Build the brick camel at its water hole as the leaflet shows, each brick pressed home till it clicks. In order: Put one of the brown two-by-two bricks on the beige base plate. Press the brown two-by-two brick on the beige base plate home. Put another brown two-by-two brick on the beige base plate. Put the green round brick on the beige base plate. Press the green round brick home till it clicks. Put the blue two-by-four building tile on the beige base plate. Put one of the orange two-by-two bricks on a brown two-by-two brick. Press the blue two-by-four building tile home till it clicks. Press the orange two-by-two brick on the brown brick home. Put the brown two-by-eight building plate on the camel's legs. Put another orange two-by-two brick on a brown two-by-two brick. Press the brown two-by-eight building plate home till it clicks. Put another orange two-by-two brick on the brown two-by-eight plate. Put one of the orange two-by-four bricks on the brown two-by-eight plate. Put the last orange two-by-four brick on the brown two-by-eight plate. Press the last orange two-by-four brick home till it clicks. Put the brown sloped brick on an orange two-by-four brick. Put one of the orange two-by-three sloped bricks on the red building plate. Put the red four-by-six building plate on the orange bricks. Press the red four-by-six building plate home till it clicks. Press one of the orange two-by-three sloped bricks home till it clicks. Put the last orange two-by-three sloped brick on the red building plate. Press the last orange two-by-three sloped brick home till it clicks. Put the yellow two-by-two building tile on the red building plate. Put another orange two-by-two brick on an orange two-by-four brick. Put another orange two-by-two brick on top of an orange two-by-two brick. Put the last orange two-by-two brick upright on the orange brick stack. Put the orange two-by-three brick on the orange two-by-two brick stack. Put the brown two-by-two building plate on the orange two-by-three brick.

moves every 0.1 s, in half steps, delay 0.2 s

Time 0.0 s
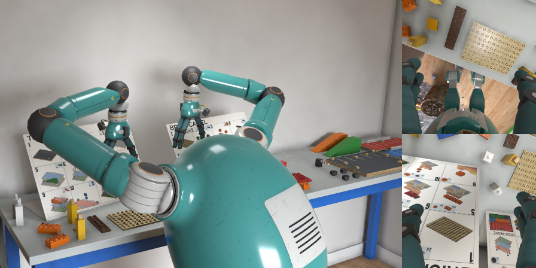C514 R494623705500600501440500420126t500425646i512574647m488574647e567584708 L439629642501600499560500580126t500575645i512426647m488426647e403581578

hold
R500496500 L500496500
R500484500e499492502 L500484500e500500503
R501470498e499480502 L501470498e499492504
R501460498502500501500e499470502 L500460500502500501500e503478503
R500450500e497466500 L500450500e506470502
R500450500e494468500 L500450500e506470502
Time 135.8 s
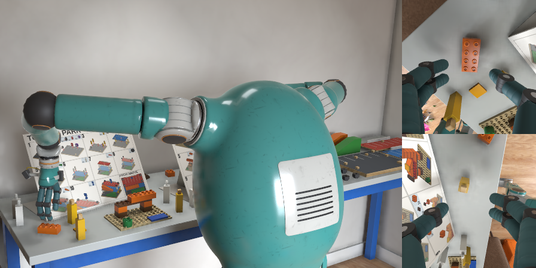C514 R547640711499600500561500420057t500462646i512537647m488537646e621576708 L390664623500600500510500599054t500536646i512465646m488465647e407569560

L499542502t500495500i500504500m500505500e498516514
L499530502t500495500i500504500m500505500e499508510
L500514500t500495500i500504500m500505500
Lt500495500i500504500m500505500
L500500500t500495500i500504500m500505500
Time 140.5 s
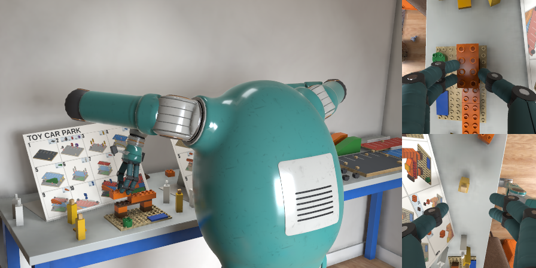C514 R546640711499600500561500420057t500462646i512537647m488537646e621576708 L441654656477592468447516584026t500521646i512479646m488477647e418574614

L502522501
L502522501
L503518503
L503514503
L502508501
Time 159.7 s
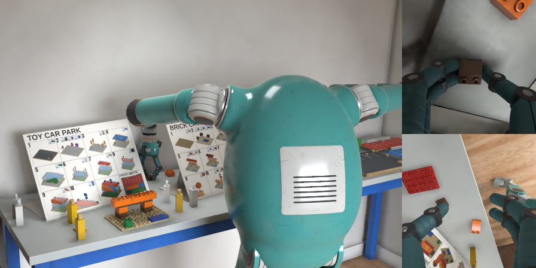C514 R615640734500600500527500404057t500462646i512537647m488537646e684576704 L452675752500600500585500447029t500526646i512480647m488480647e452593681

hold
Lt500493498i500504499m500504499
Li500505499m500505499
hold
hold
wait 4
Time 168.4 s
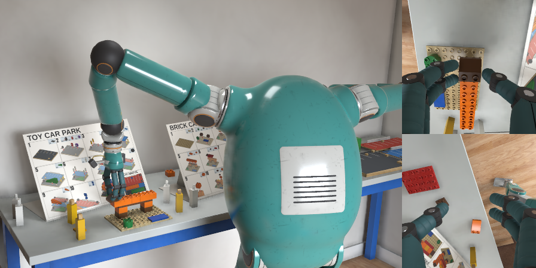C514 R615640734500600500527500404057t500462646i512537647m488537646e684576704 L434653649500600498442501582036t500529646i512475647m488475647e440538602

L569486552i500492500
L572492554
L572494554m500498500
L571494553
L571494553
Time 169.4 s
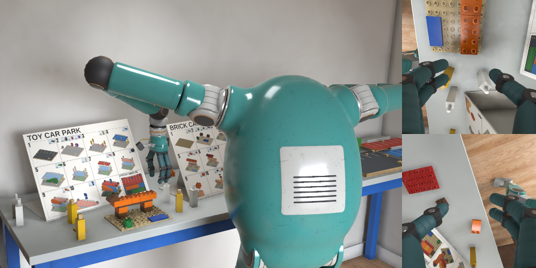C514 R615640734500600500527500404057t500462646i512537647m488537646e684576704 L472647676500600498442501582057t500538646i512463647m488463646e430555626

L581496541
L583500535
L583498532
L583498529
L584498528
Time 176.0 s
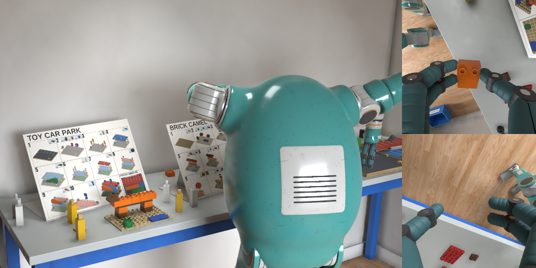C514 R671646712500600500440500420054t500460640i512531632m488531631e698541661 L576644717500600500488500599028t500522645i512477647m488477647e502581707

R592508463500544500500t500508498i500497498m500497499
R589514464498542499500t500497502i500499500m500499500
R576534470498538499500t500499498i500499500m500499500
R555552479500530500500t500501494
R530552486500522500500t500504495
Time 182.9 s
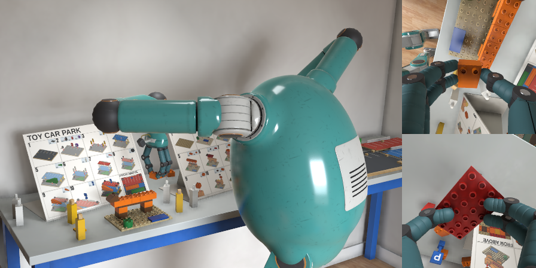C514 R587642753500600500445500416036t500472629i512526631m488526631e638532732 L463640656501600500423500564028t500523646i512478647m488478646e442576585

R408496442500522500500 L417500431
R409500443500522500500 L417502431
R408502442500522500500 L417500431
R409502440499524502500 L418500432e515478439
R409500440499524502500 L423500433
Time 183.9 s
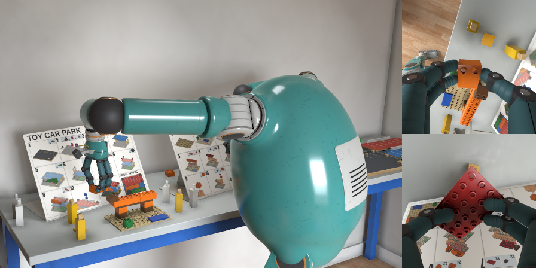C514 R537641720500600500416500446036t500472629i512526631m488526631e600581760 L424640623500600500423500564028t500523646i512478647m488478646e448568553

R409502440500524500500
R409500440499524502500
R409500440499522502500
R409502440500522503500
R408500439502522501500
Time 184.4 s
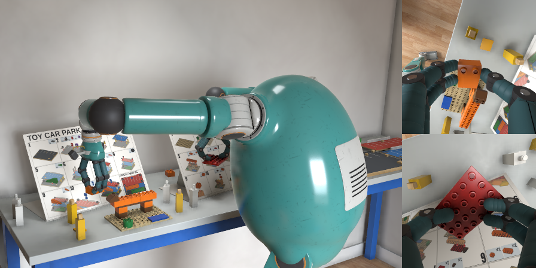C514 R509641702500600500405500468036t500472629i512526631m488526631e566592753 L423640622500600500423500564028t500523646i512478647m488478646e448568553

R409500440500522500500 Lt500493498i500504499m500504499
R409500440499522502500
R408500442500522503500
R408500442500520503500
R409500440499520502500
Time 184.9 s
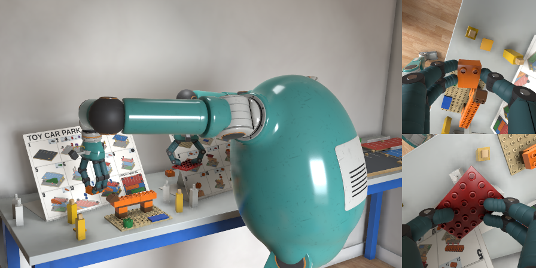C514 R483641685500600500401500489036t500472629i512526631m488526631e540594737 L423640622500600500423500563028t500523646i512478647m488478646e448568553

R409502440500520500500
R409502440502518501500
R408506442500516503500
R409512443500516503500
R417520447499514502500
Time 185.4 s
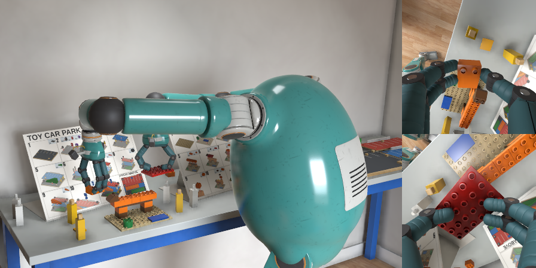C514 R461642670501600500400501505036t500472629i512526631m488526631e521591713 L423640622500600500423500563028t500523646i512478647m488478646e448568553

R426528452499512502500
R447532467500508503500
R470534482500506503500
R485524495
R494508500500500503500
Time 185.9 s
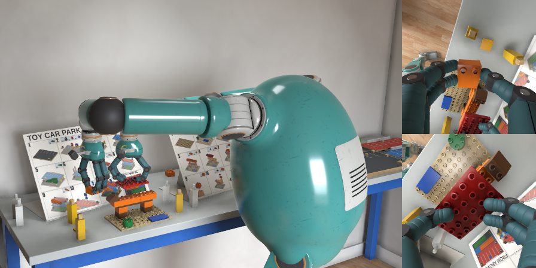C514 R444650659501600500401501516036t500472629i512526631m488526631e513588687 L423640622500600500423500564028t500523646i512478647m488478646e448568553

R499500502
hold
hold
R501508498499502502500
R504518498
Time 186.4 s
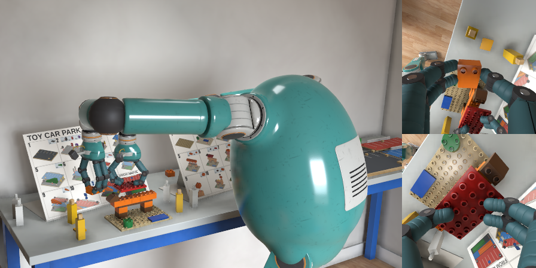C514 R444651659500600500401500516036t500472629i512526631m488526631e513589687 L423640622500600500423500564028t500523646i512478647m488478646e448568553

R501524498
R498524499
R497520497
R498516499
R500512497
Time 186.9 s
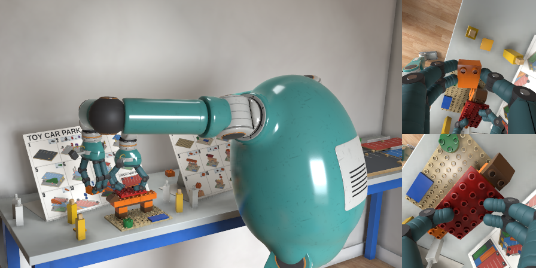C514 R444656659499600500401499517036t500472629i512526631m488526631e514591686 L423640622500600500423500563028t500523646i512478647m488478646e448568553

R500506497
R498502499
R497500500
R499500502
R500502503
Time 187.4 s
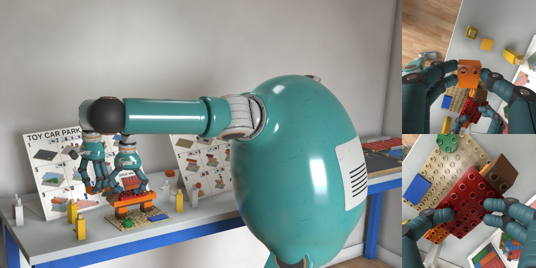C514 R443658658499600500401499517036t500472629i512526631m488526631e514592684 L423640622500600500423500563028t500523646i512478647m488478646e448568553

R503502503
R503502500
R501504498
R498508499
R500512500499500502500
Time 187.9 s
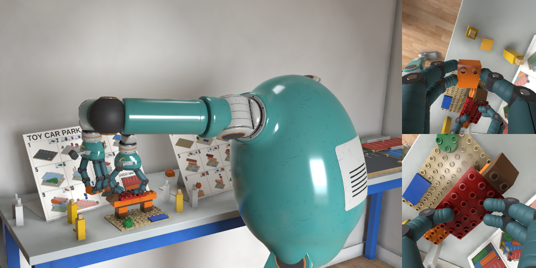C514 R444658659499600500401499517036t500472629i512526631m488526630e514592685 L423640622500600500423500564028t500523646i512478647m488478646e448568553

R501514498i500499500m500498500
R501518498500500503500 L499500502
R501520498
R502524501500500503500i500497499m500497500e502510513
R502528501e502512513
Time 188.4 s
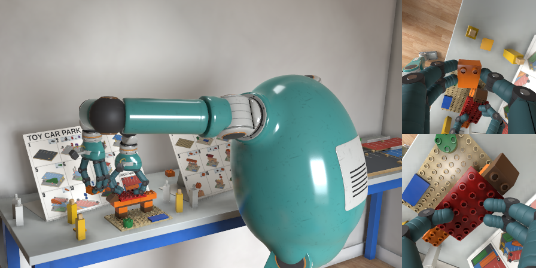C514 R444659658497600500401497517037t500472628i512526630m488526629e514593686 L423640622500600500423500563028t500523646i512478647m488478646e448568553

hold
hold
hold
hold
R502510501500500497500t500502501i500498501m500498501
R500500500500500494500t500501500i500499500m500499500
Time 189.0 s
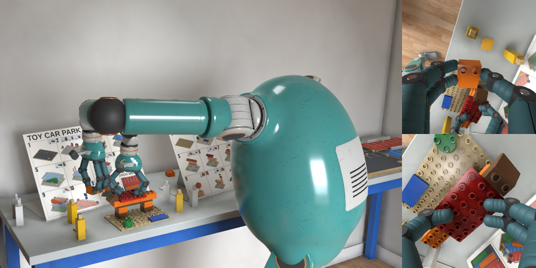C514 R444659658496600500401496516037t500472627i512526629m488526629e514593687 L423640622500600500423500564028t500523646i512478647m488478646e448568553

R500498500t500499499i500501500m500501500
R500498500t500498499i500502500
R500492500
R500484500
R500482500t500500501i500501500m500501501
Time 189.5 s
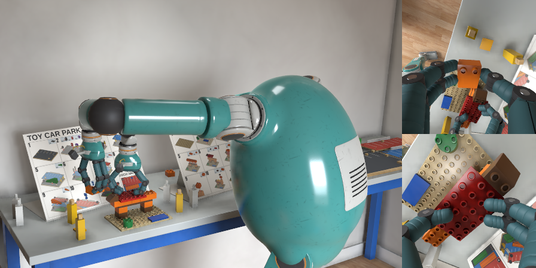C514 R444658658499600499401499516039t500470628i512527630m488527629e514592686 L423640622500600500423500564028t500523646i512478647m488478646e448568553

R500484500i500501501
R502490501t500500502i500501501m500502502
Rt500500501m500501501
hold
hold
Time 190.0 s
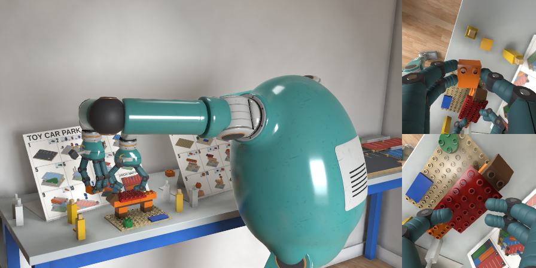C514 R444655659499600500401499516041t500470629i512528630m488528630e514591687 L423640622500600500423500563028t500523646i512478647m488478646e448568553

hold
hold
R500502497
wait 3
R500502500498480499500t500509500i500492500m500492500
R502500501498458499500t500513500i500488500m500488500
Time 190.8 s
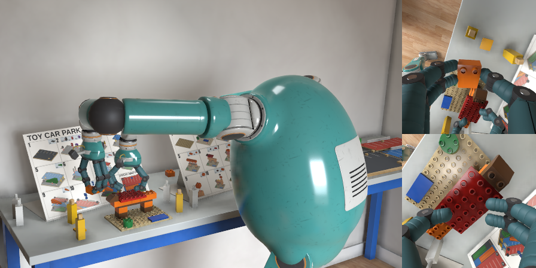C514 R444655658499600499401499516041t500470629i512528631m488528631e514591687 L423640622500600500423500563028t500523646i512478647m488478646e448568553

R503500500500448500500i500488500m500488500
R504500501501448498500t500508500i500495500m500495500
R503502500501450498500i500495500m500495500
R503500500500450500500t500496499i500497499m500497499
R503500500500448500500t500498500i500497500m500497500
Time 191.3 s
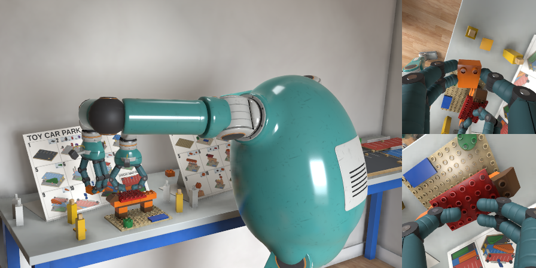C514 R444655658500600499404500472016t500484630i512517631m488517631e513590687 L423640622500600500423500564028t500523646i512478647m488478646e448568553

R503502500500452500500t500499499i500499499m500499499
R501510498500470500500t500506497i500495498m500496498
R502516501t500502500i500499500m500499500
R501514498t500504499i500497499m500496499
R500510500t500500502i500502501m500501501
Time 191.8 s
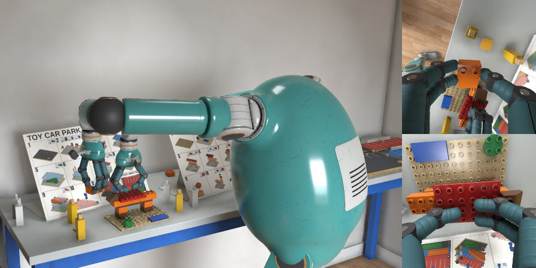C514 R445656658500600500419500442011t500484628i512513629m488513629e514591687 L423640622500600500423500563028t500523646i512478647m488478646e448568553

R500508500
R500508500i500502501
R500508500
R502510501
R502514501m500502501
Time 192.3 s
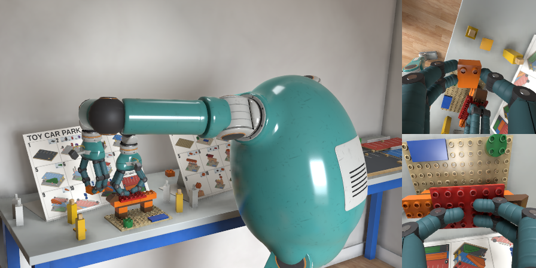C514 R445659658500600500418500442011t500485629i512514630m488513629e514592686 L423640622500600500423500564028t500523646i512478647m488478646e448568553

R502516501m500502502
R502518501t500499502
R502522501i500501501m500502503
R503524503m500503503
R503526503t500501501i500499501m500501501
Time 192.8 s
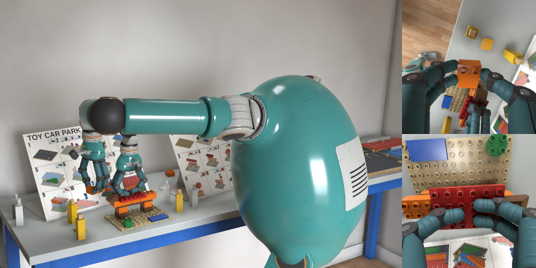C514 R445659658500600500418500442010t500485628i512513629m488513629e514593686 L423640622500600500423500563028t500523646i512478647m488478646e448568553

R503530503t500502500i500498500m500499500
R503532503t500503500i500497501m500498501
Rt500503501i500498501m500498501
Ri500498502
hold
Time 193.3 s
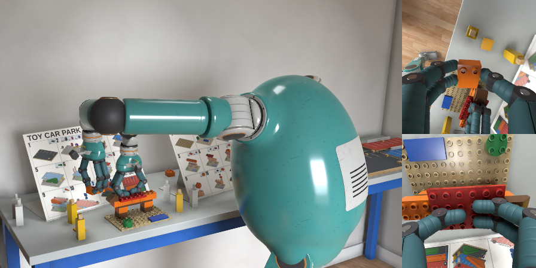C514 R445660658499600499418499442006t500488625i512511626m488512626e514593686 L423640622500600500423500563028t500523646i512478647m488478646e448568553

Rt500499503i500500503
R507522504t500498503m500500503
R505496504e499492507
R503466503e497476513
R500448503t500498502i500501502
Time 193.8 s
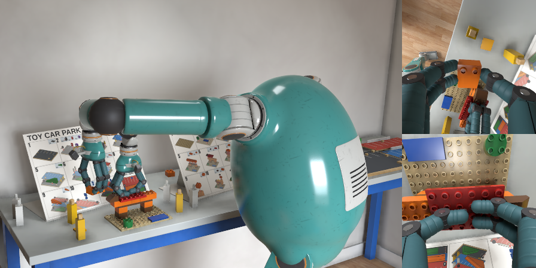C514 R445659658500600500418500442005t500489627i512511628m488511628e514592686 L423640622500600500423500564028t500523646i512478647m488478646e448569553

R501448498t500496503i500503502m500503502
R501464498
R500484500
hold
R500500500 L500500500
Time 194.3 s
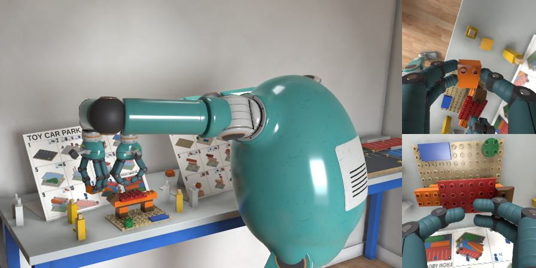C514 R445649658500600500418500442011t500485630i512513630m488514630e513587689 L423640622500600500423500563028t500523646i512478647m488478646e448568553

Rt500496504i500504504m500504504
Rt500481514i500519514m500518514
Rt500462518i500541518m500540518
Rt500450512i500548512m500548512
Rt500461504i500541503m500541503
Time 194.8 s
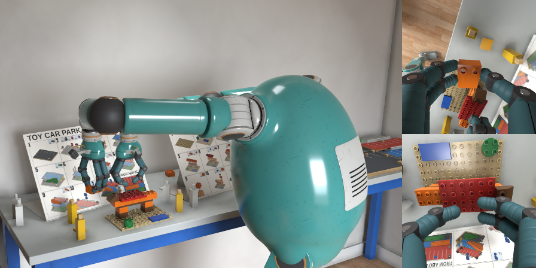C514 R445649658500600500418500442046t500468643i512532644m488531644e513587689 L423640622500600500423500564028t500523646i512478647m488478646e448568553

Rt500478498m500524498
Rt500489497i500512498m500512498
Rt500494498
Ri500502499
Rt500500499i500498500m500498500
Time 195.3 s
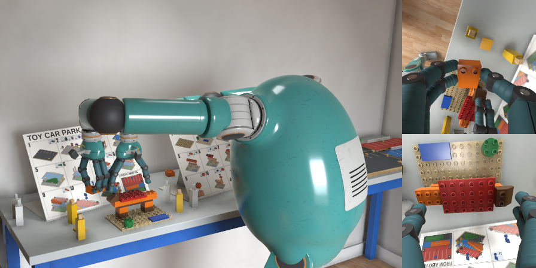C514 R445649658500600500418500442126t500427646i512574647m488574647e513587689 L423640622500600500423500563028t500523646i512478647m488478646e448568553

R500488500t500512500i500490500m500490500
R500470500t500512500i500489500m500488500 Li500503500
R500444500t500511500i500490499m500490499
R502420501500496500500t500507499i500490499m500490499
R519412509500494500500t500506499i500490499m500490499
